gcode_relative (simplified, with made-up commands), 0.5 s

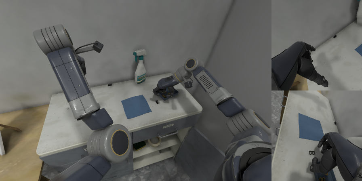R 552 -322 66, 0 0 -100, 46 89 0, 21, tips 16 22 107, 17 72 108, 6 44 74, -10 40 66, -22 39 60. L 589 62 247, 0 0 -100, -100 0 0, 72, tips 15 12 123, 15 -106 124, 6 -43 74, -10 -40 66, -21 -39 59. Camera 114 -27 571, 71 -22 -67, -29 -96 0

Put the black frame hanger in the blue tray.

T1 G91 G1 X23.2 Y11.1 Z-32.9 A0.0 B-0.3 C7.5 S20.6
T2 G91 G1 X0.0 Y0.4 Z0.2 A0.0 B0.0 C0.0 S71.7
